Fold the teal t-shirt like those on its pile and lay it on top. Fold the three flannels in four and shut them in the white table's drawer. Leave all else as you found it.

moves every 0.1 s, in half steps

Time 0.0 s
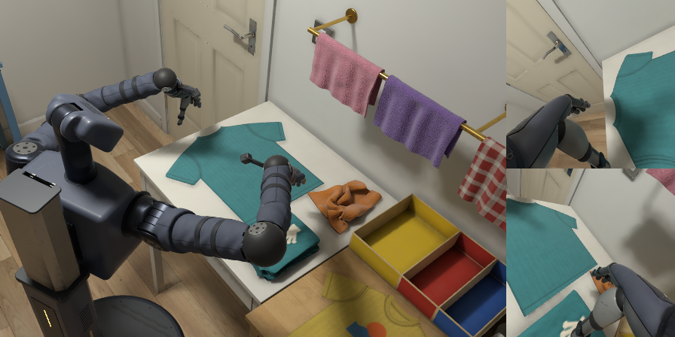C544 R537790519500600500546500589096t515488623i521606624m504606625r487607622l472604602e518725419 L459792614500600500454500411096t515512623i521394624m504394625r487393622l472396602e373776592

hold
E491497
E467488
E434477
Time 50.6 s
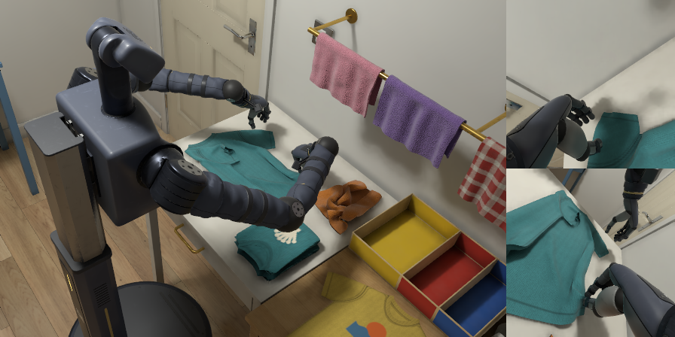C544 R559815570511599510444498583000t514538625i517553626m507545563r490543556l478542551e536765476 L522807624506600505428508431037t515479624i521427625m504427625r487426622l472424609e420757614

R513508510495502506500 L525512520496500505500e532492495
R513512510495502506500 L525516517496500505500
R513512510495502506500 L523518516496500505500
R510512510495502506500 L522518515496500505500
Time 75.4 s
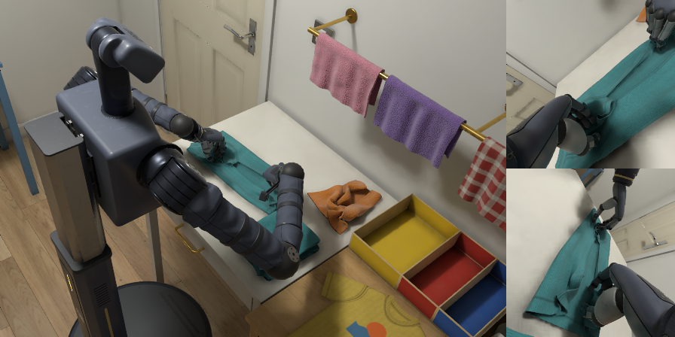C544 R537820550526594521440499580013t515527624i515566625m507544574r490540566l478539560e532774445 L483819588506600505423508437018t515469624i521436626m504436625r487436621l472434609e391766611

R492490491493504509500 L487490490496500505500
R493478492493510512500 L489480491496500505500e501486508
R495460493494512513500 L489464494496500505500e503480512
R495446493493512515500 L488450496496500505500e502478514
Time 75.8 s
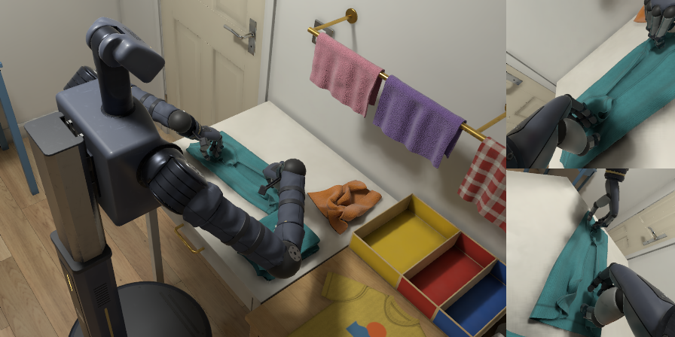C544 R535815548519597515445498583014t515526624i515567625m507544574r490540566l478539560e534772445 L480815586503600502423504437018t515469624i521437626m504437625r487436621l472434609e391764613

R496438492492512514500 L488440496496500505500e503476515
R496436492493510512500 L490440497496500505500
R498460496494506508500 L493462499
R500486500498502503500 L497486500
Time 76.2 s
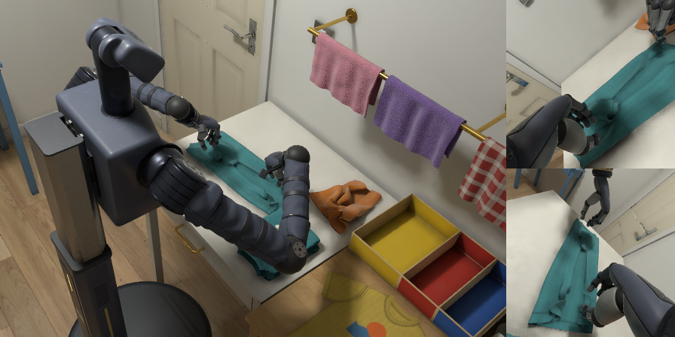C544 R534803547511599509451498587014t515526624i515567625m507544574r490540566l478539560e537768446 L478803585500600500423500437018t515469624i521437626m504437625r487436621l472434609e391759615

hold
R501500498
Ri500501500
Rt500496501i500506501m499500504r500499501
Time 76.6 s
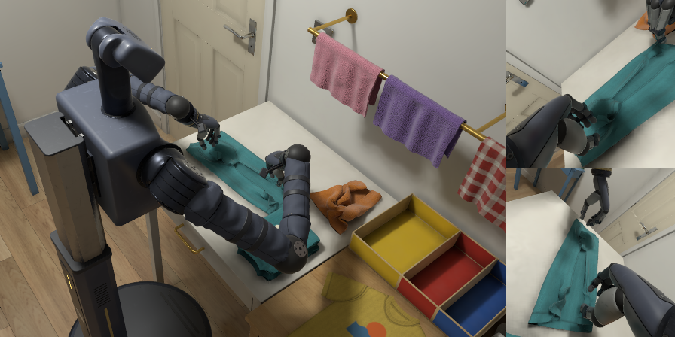C544 R535803547511599509451498587014t515526624i515567625m507544574r490540566l478539560e537768446 L478803586500600500423500437018t515469624i521437626m504437625r487436621l472434609e391759615

Rt500484503i501518503m499501520r500497512l501498505
Rt500472501i504530501m497522542r499508537l501499524
Rt500469498i503529498m497555544r497544553l497523545
Rt500477496i505519496m499552527r498562540l492559537
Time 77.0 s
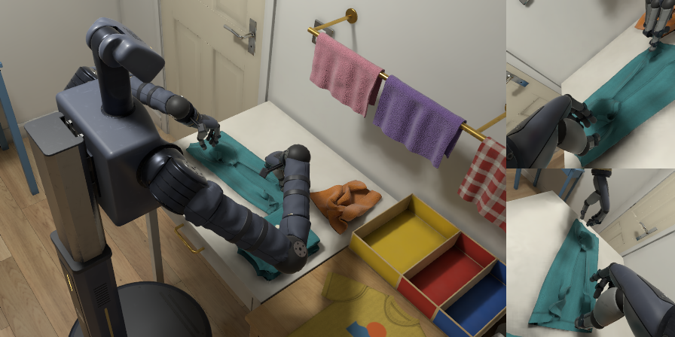C544 R535803547511599509451498587068t515499626i518597627m503567619r489551608l479540589e537768446 L478803586500600500423500437018t515469624i521437626m504437625r487436621l472434609e391759615

Rm501534506r499550515l492562514
Rm501516500l497534498
Rt500499500r500512498l500512495
Rm500505500l501505498
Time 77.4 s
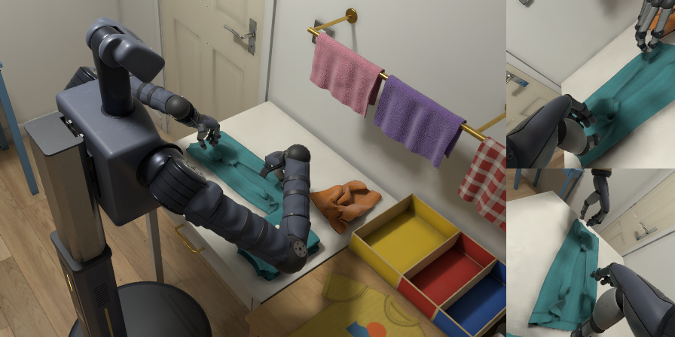C544 R535803547511599509451498587096t515487623i521602625m504605626r488602623l472599605e537768446 L478803585500600500423500437018t515469624i521437626m504437625r487436621l472434609e391759615

R498500499t500511502i500497500m500495500r500497499l500500501 L506498499500504500500t500506500i500495499m500495500r500495500l500495500
R496498492499498502500t500514502i500490500m500489500r500489500l500494503 L523492500499518502500t500508500i500492499m500492500r500492500l500492500
R495496483499496502500t500514501m500489500r500489500 L540486501497530500500t500507500i500493500r500493500
R495496481499494502500t500510500i500494499m500489500r500489500l500489504 L550484498497536500500
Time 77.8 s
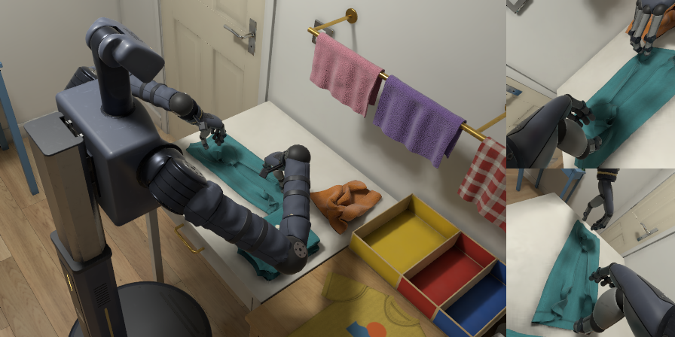C544 R534803545510599508450498586078t515501625i521592626m504596626r488595622l473594607e537768444 L483802586499600499415499447032t515476624i521430625m504430625r487429621l472427609e393758616

R493496479496494502500t500509499i500492499m500489499r500489500l500487502 L551486497497536500500
R494498482496494502500t500510500i500490500m500489500r500489500l500488500 L552488495497536500500
R494498485498494503500t500511500i500490500m500488500r500489500 L553490491498538499500
R494498485498494503500t500511500i500488500m500488500r500488500 L554492489498538499500
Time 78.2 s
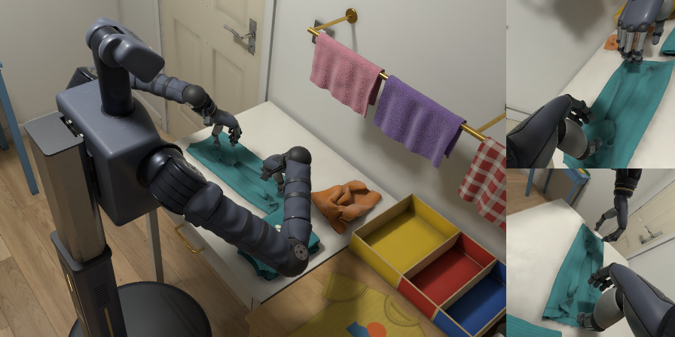C544 R532802541508599507446499584053t515514625i521582626m504582626r488581622l473578609e537767442 L494799584498600498404498472034t515477624i521429625m504429625r487428621l472426609e400755618

R494498485498494503500t500504500i500493500m500493500r500495500 L554494487499536502500
R496500486499494502500t501509498i500494499m500497499r500495500l500496500 L555496485499536502500
R494500488497494500500t500502500i500496500m500497500 L556498483497536500500
R495500491496494502500t500506499i500495499 L555498482497536500500
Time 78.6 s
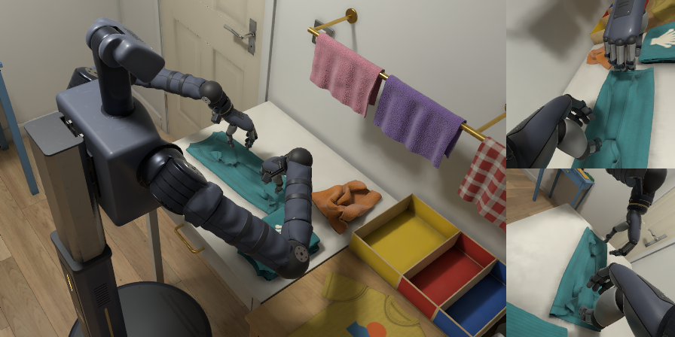C544 R531802538507600506442499582037t515522624i521573625m504574625r488574622l473576609e537766440 L505799582496600497400496496034t515477624i521429625m504429625r487428621l472426609e411754617

R496500492498494503500t501516496i500489498m500494499 L556498481498536499500e556488493
R495500493499494502500t500504500i500497500m500499500 L560500476498534499500
R495502493499496502500t499494501i500504501 L566504471497530500500
R495504493499496502500 L573508463497528500500
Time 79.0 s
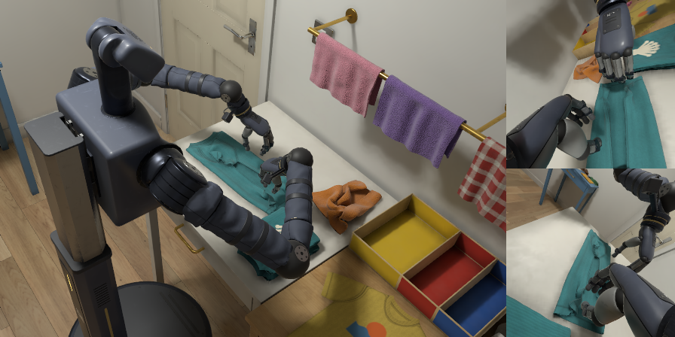C544 R530802536505600504439500579027t515528623i521568625m504571625r488572622l473574609e537766440 L519799576495600496403496525034t515477624i521429625m504429625r487428621l472426609e425753614

R495506493499496502500t500494501 L578510460497528498500
R497508495499494502500 L580514456497530498500
R495510496499494502500 L576516455497530500500
R495510496499496502500 L570516456498528499500
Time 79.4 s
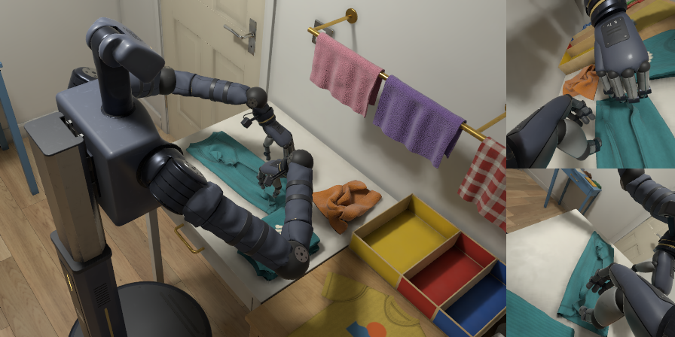C544 R529804535504600504436500577035t515522624i521571625m504571625r488572622l473574609e537766440 L536802567493600495411497546034t515477624i521429625m504429625r487428621l472426609e443754604

R497510498497496500500 L561516461498528499500
R498510499497496500500 L548518469498528499500
R498512499499496502500 L535518474498528499500
R498512499499496502500 L523518480498520499500
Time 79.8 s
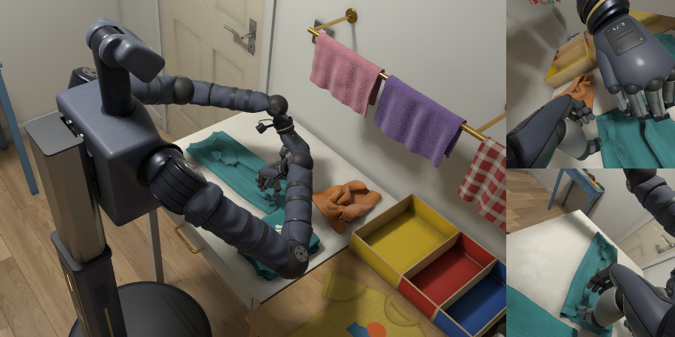C544 R529807535503600502433500575035t515522624i521571625m504571625r488572622l473574609e537767440 L548806559492600495423498564034t515477624i521429625m504429625r487428621l472426609e457754592

R500514500499496502500 L512518484498510499500
R500514500 L507522488500506497500
R498516499499498502500 L507522491500508497500
R499518502499496502500 L505522494500508500500
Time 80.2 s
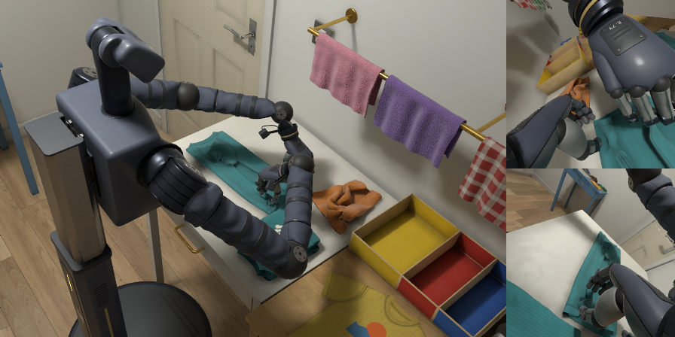C544 R529810535502600501432500573035t515522624i521571625m504571625r488572622l473574609e536768441 L550810556493600494428499570034t515477624i521429625m504429625r487428621l472426609e460755587

R500518500 L504520495500506500500
R500510500 L502514497
hold
L499500502
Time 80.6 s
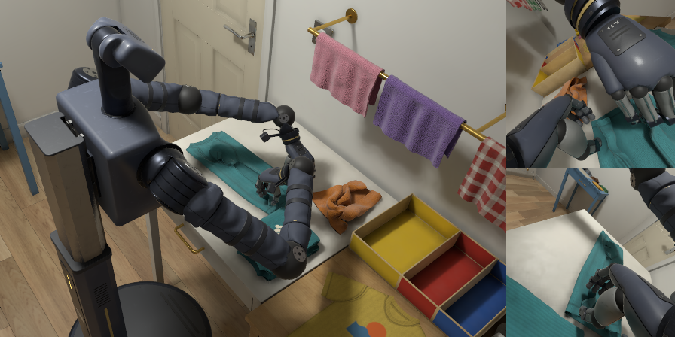C544 R529812535501600501431500572035t515522624i521571625m504571625r488572622l473574609e536769442 L551813556493600494430499572034t515477624i521429625m504429625r487428621l472426609e461756584

hold
R500500500
hold
R500506500 L498506499
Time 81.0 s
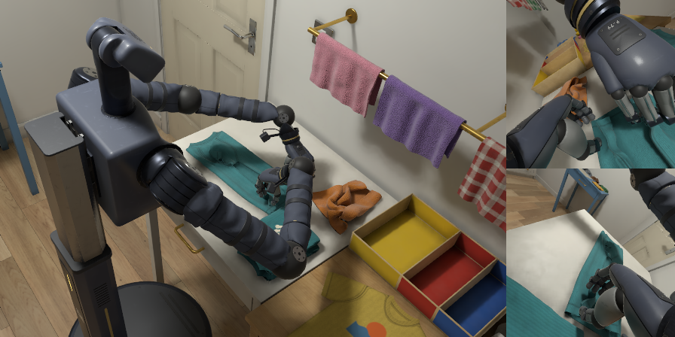C544 R529812535502600501431500572035t515522624i521571625m504571625r488572622l473574609e536769442 L551813556493600495430499572034t515477624i521429625m504429625r487428621l472426609e461756585

R499516502 L497514500
R498524503499498502500 L497520500501502498500
R498524503 L497520500
R499524502499500502500 L496520499
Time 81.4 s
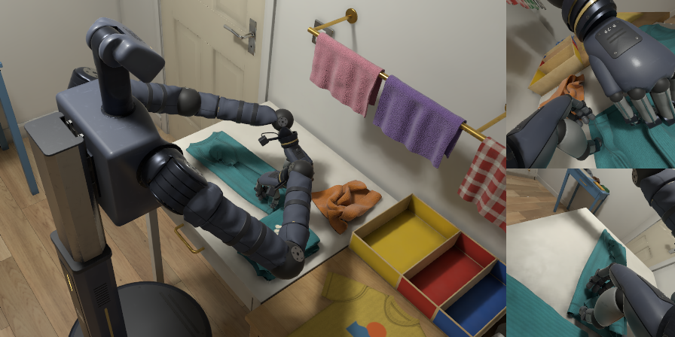C544 R528817535501600500430500572035t515522624i521571625m504571625r488572622l473574609e535770443 L550818556494600495431499572034t515477624i521429625m504429625r487428621l472426609e461758584

R499524502 L496520499501500498500
R497518500 L496516499
R497508500
hold
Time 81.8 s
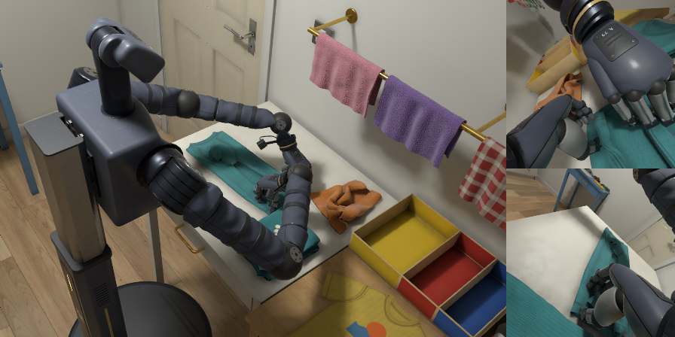C544 R528820535500600500430500572035t515522624i521571625m504571625r488572622l473574609e534772443 L549820556494600496431499572034t515477624i521429625m504429625r487428621l472426609e460759583

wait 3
R500502500 L500502500
R500504500 L500504500
R500506500 L500506500
hold
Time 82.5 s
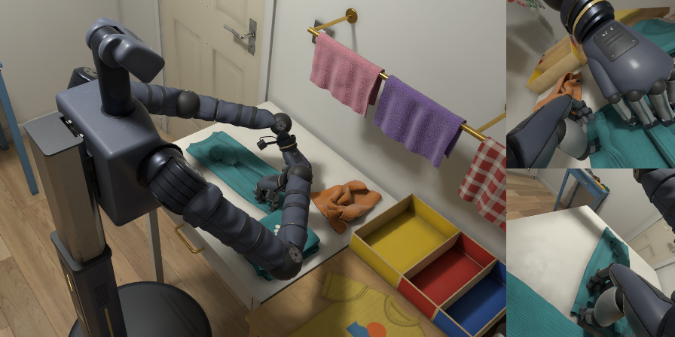C544 R528821535500600500430500572035t515522624i521571625m504571625r488572622l473574609e534772443 L549821556495600496431499572034t515477624i521429625m504429625r487428621l472426609e460760583

R500504500m499501500 L500504500
R500506500 L500506500i499500500
L500506500m500499501
R500506500m500501501
Rt500501500 L500508500
R502508501 Lm499499501
Rm500502501
hold
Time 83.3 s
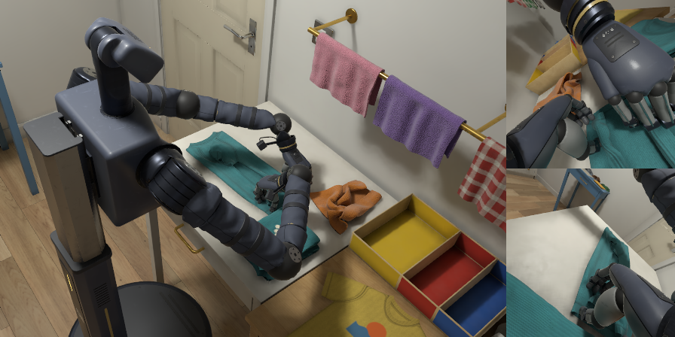C544 R528821536501600501430500572034t515522624i521571625m504571625r488572622l473574609e534772443 L549821555495600495431500572034t515478624i521429625m504429625r487428621l472426609e460760583

Lm500498501
Ri501501500 Li501499500
Rm500503501
Lm500497501
L499508502
Lt501500500
hold
Rt500505500i500497500m500498501r500495500l500495500 Lt501496501i500503501m500503501r500504500l500504500
R500506500i500496500m500496500r500494500 L498508503t500496500i500504500m500504500r500505500l500505500
R499506502t500505500i500496500m500496500r500494500l500495500 Lt500495500i500505500m500505500r500505500l500505500
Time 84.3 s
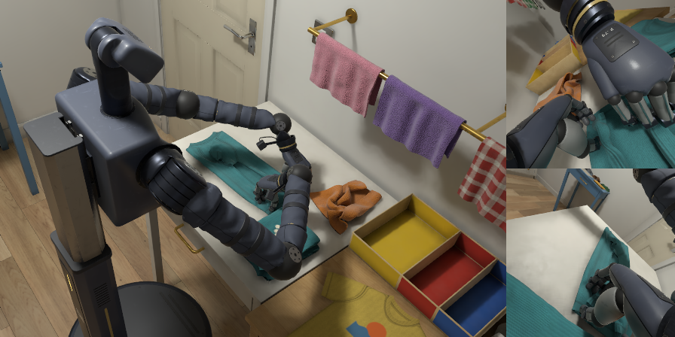C544 R528821536501600501430500572029t515525624i521569625m504568625r488567622l473570609e534772443 L549821556495600495431500572029t515475625i521431626m504432625r487432621l472430609e460760583

R498508503t500505500i500496500m500495500r500494500l500495500 L496508505t500494500i500506500m500505500r500505500l500505500
R498506503t500505500i500496500m500496500r500494500l500495500 L495508506i500505500m500504500r500505500l500506500
R498506503t500505500i500496500m500496500r500494499l500496500 L495508506t500494500i500506500m500505500r500505500l500506500
R498508503t500506500i500495500m500496500r500494499l500496500 L495508506t500494499i500506499m500505500r500505500l500506500
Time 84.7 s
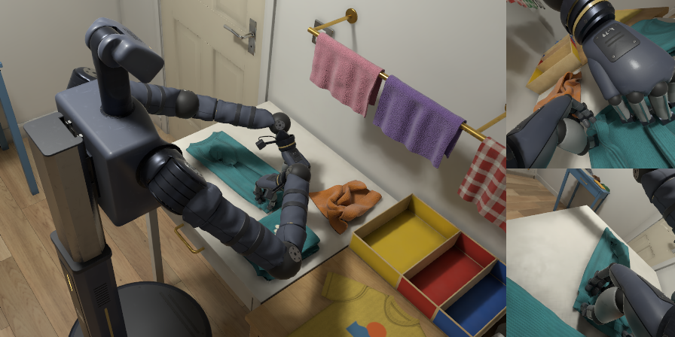C544 R527821536501600501430500572021t515528625i521565625m504564625r488561622l473565609e534772444 L549821556495600495431500572019t515471625i521436626m504437625r487438621l472437609e460760584

R498508503i500495500m500496500r500494500l500496500 L495508506t500493499i500507499m500504500r500505500l501506500
R498506503t500507499i500495500m500496500l500496500 L495508506m500505500r500505500l501506500
R498506503t500507500i500495500m500496501r500495500l500496500 L496508505t500495500i500505500m500504500r500505500l500506500
R498508503t500507500i500494500m500496501r500494500l500496500 L496508505t500495500i500505500m500504500r500505500l500506500
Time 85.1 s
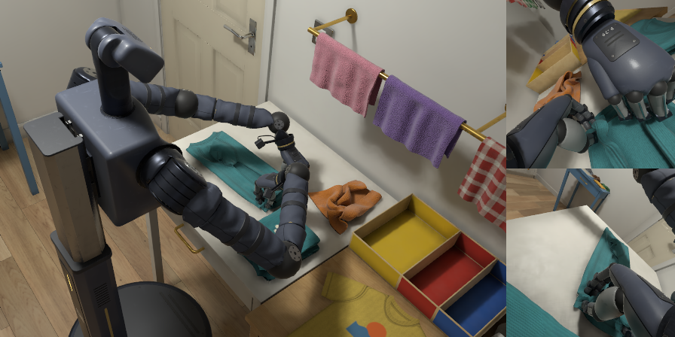C544 R526821537501600500430500572012t515533625i521559626m504559625r488555622l472560609e534772445 L548821557495600496431500572009t515466625i521442625m504442625r487444622l472444610e459760585

R498508503t500507499i500494499m500495500r500494500l500496500 L495508503t500495500i500505500m500505500r500505500l500506500
R498508503t500503499i500493500m500495500r500494500l500496500 L495508506t500493499i499507499m500505500r500505500l500505500
Ri500494500m500495500l500496500 Lt500493499i499507499m500505500r500505500
R499506502i500493499m500495500r500497499l500495500 Lt500495499i499503499m500506500r500504500
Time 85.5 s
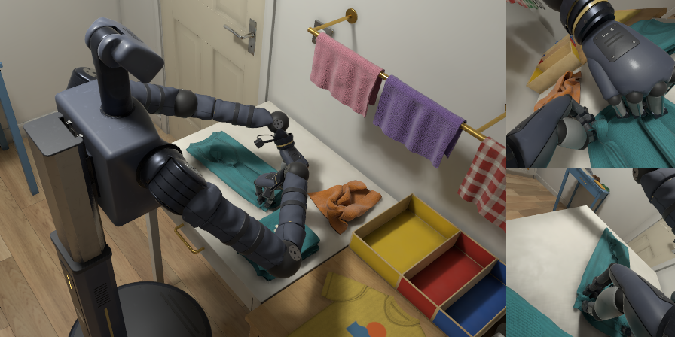C544 R526821538501600501430500572006t514532625i522552626m504553626r487548622l472554609e533773445 L547821558495600495431500572003t515464625i521444627m504447626r487451622l472451610e458760585

Ri499493498m500494500l500495500 Lt500497499i500502499m500506499
R501508498t501504499m500494499l501496500 Lt500494499i500505499m500502499
Rt502520494i499490496m500496497 Lt501480493i499513496m501504497
Rt504535486i498484493m500493495 Lt503466485i498520492m501508495
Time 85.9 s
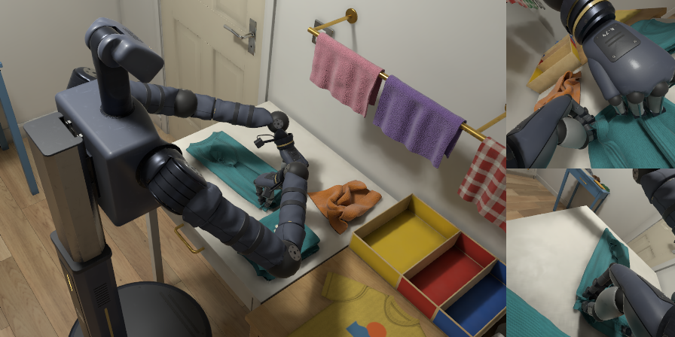C544 R526821538501600501430500572002t514532625i522548625m504550625r487547621l473549609e533773445 L547821558495600495431500572001t515462625i521445627m504448626r487453622l472451610e458760585

Rt506545477i497479489m501490493 Lt505458477i498525488m501512493
Rm501489494 Li497525488
hold
R500506500t507541479i497477488
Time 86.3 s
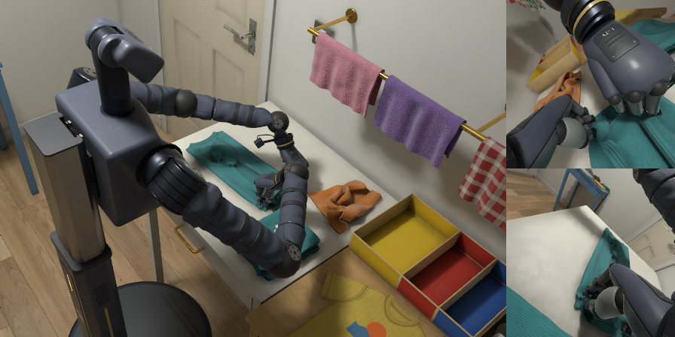C544 R526821538501600501430500572000t513537624i522551626m502550625r487546621l473549609e533773445 L547821558495600495431500572000t515461625i522446627m503449625r487453622l472451610e458760585

R498498503 L495500506
R493486505t507539479 L491490508m502512494
R491478508 L491480511499500502500t505460478
R490474510 L491472511499500502500
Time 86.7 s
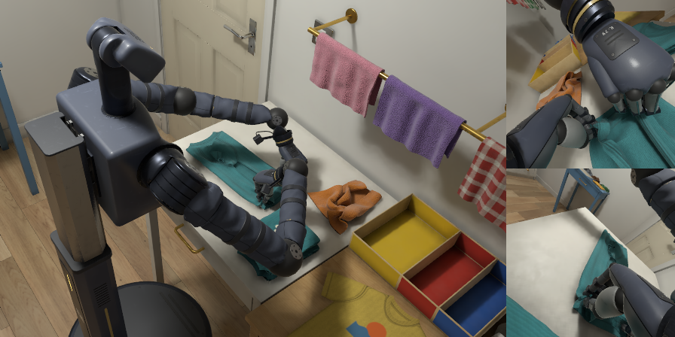C544 R525818539500600500430500572000t513539624i521552626m502550625r487546621l473549609e534772446 L546819559494600495431499572000t516461625i522446627m504449626r487453622l472451610e457760588

R491472508 L490472510
R492472507 L491474508
R491472508 L493474509499500502500
R491474508 L491474511
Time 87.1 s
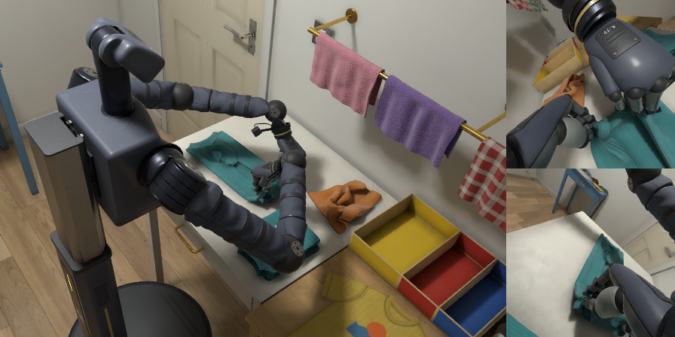C544 R523811541500600500430500572000t513539624i521552626m502550625r487546621l473549609e535771447 L544812562493600495431499572000t516460625i522445627m505449626r487453622l472451610e455758591

R495484506501500498500 L495482506
L498492503
hold
R501500498
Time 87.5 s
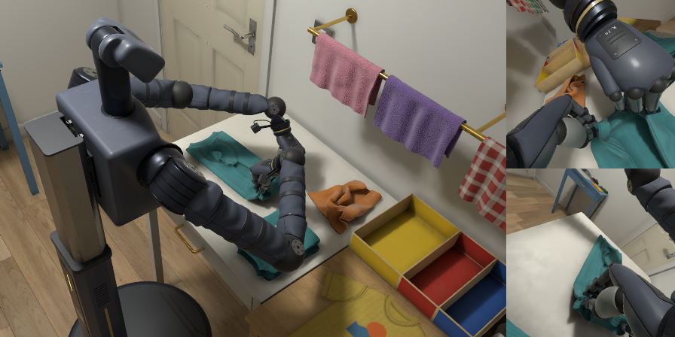C544 R522810541501600501430500572000t513539624i521552626m502550625r487546621l473549609e535770448 L543810562493600495431499572000t516460625i522445627m505449626r487453622l472451610e454758593

hold
hold
R497498500 L499498502
R491484508 L492484507
R485468516 L485468516
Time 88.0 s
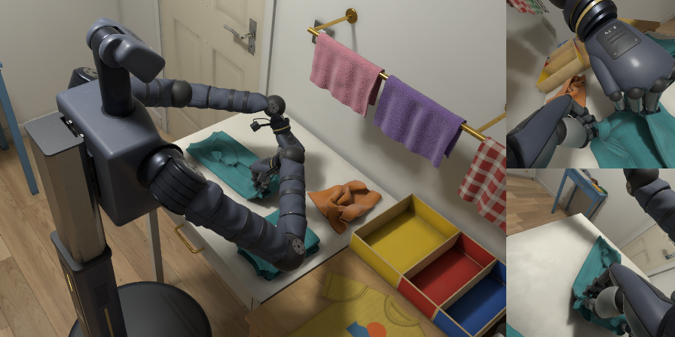C544 R521808542501600501430500572000t513539624i521552626m502550625r487546621l473549609e536770449 L542808563493600495431499572000t516460625i522445627m505449626r487453622l472451610e453757594

R480462520 L481462521
R477464523 L479464524
R477468523 L477468523
R477470523 L477470523
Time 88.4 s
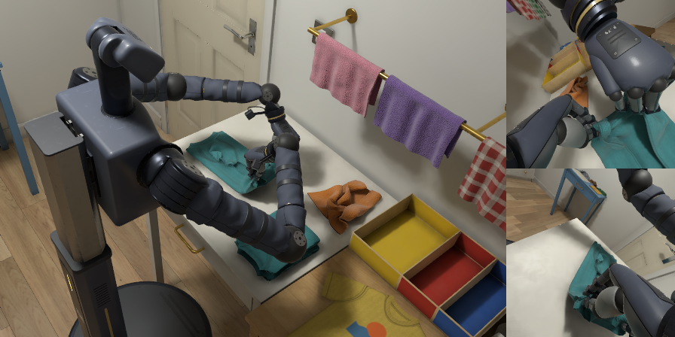C544 R517800547501600501430500572000t513539624i521552626m502550625r487546621l473549609e537769454 L538800568493600495431499572000t516460625i522445627m505449626r487453622l472451610e449755599

R476470524 L476472524
R475472526 L475472526e479484527
R473474527 L473474527
R472476529 L472476529
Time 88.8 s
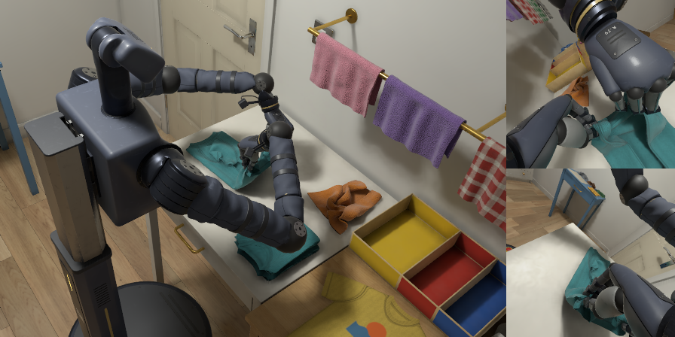C544 R511794553501600501430500572000t513539624i521552626m502550625r487546621l473549609e537768461 L532794574493600495430499572000t516460625i522445627m505449626r487453622l472451610e444752605

R469478529 L471478530
R467478532 L468478534
R466480534 L467480535
R467482535 L467484535
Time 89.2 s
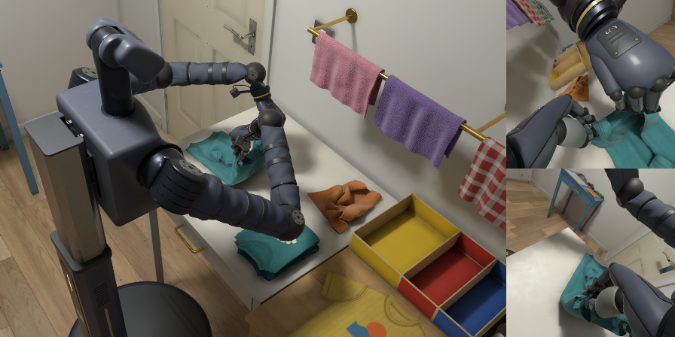C544 R504790560501600501430500572000t513539624i521552626m502550625r487546621l473549609e536767470 L525790581493600495431499572000t516460625i522445627m505449626r487453622l472451610e437751610

R467488535 L467488535
R467492535 L466492534
R467498532 L466498534
R467504532 L468504534
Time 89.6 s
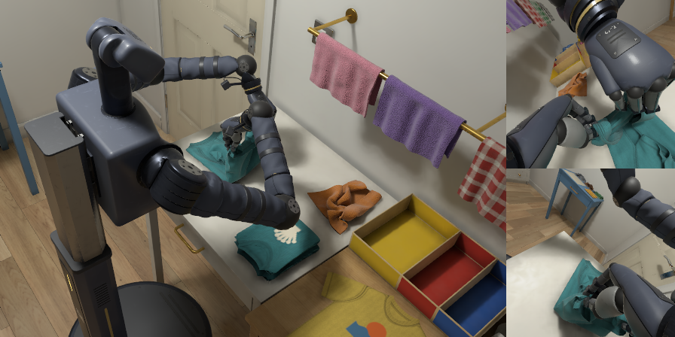C544 R497789567501600501430500572000t513539624i521552626m502550625r487546621l473549609e534767479 L518789589493600495431499572000t516460625i522445627m505449626r487453622l472451610e430751614

R466510534 L468510534
R466512534 L467512535
R468514534 L466516534e467498512
R468516534 L467518532
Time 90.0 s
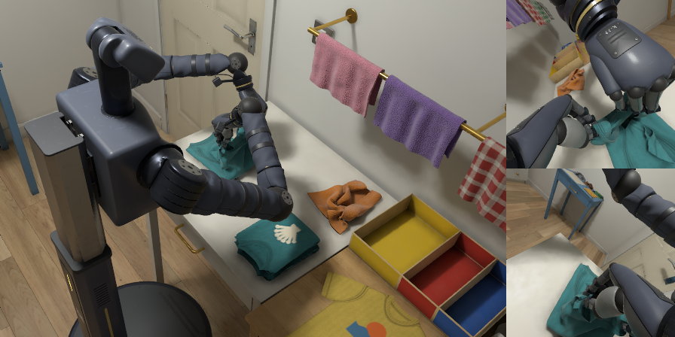C544 R490792575501600500430500572000t513539624i521552626m502549625r487546621l473549609e530768487 L510792596493600495431499572000t516460625i522445627m505449626r487453622l472451610e422751616

R470518532 L470518532
R469520529 L471520530
R471522528 L472522529
R473524527 L472524529
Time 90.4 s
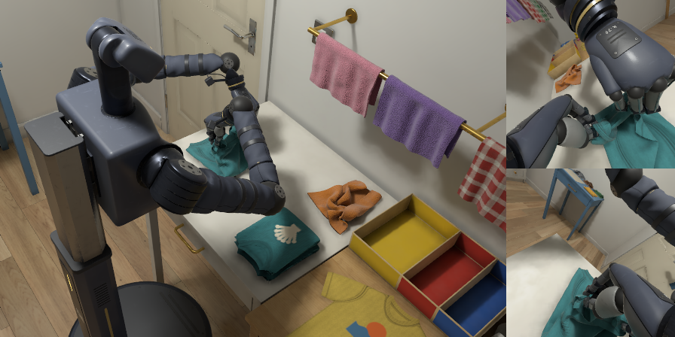C544 R484796581501600501430500572000t513539624i521552626m502549625r487546621l473549609e525769493 L505796602493600494431499572000t516460625i522445627m505449626r487453622l472451610e416752617

R473528527 L473528527
R473530527 L475532526
R476532524 L477532525
R477532523 L477532525
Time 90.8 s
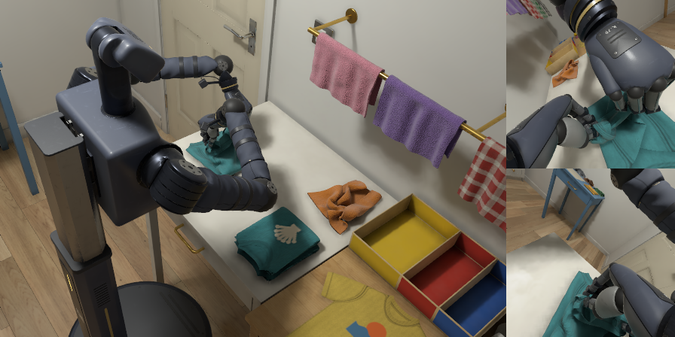C544 R478802587501600500430501572000t513539624i521552626m502549625r487546621l473549609e520771498 L499802608493600494431499572000t516460625i522445627m505449626r487453622l472451610e411754617

R480530520 L481530521
R484528518 L484530518
R485528516e494496511 L485528516502498501500
R486526512e504488511 L486524514
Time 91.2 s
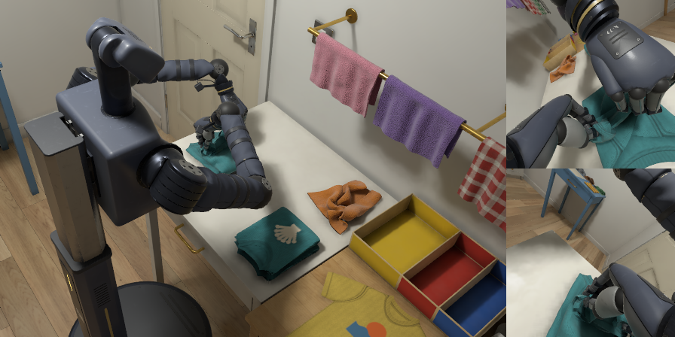C544 R474809591501600500430501572000t513539624i521552626m502549625r487546621l473549609e516771501 L495809612493600495430499571000t516460625i522445627m505449626r487453622l472451610e408756617

R489522511e504488508 L486524512
R490522510e499492507 L488522509
R491522508e499494507 L492522507
R493520505e499496504 L495520506
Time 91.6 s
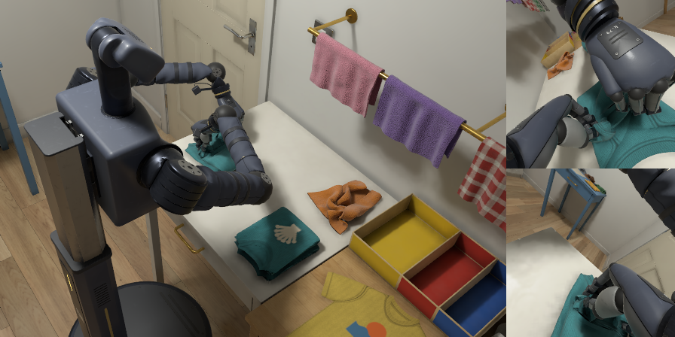C544 R472814593501600501430500572000t513539624i521552626m502549625r487546621l473549609e516769503 L493814614493600495430499571000t516460625i522445627m505449626r487453622l472451610e407757616

Re500498503 L498512503
R500504500
hold
R500500500
R500500500
